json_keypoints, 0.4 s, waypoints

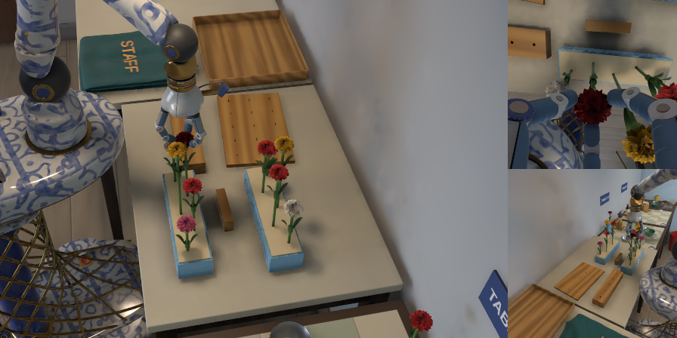R 274 -264 261, 1 1 -100, -71 -71 -1, 37, tips 0 -26 146, 23 13 146, -24 13 146. Base. Camera -184 -1195 1225, 40 57 -72, 84 -54 4
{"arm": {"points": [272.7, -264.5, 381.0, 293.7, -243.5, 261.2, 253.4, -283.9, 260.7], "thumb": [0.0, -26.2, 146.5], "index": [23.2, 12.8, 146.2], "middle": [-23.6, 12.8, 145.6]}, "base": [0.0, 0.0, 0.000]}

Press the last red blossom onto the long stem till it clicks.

{"arm": {"points": [273.2, -264.8, 376.8, 288.8, -249.4, 257.0, 259.5, -278.7, 256.6], "thumb": [0.0, -22.4, 144.9], "index": [19.7, 10.1, 145.1], "middle": [-20.0, 10.8, 144.6]}, "base": [0.1, 0.0, 0.000]}
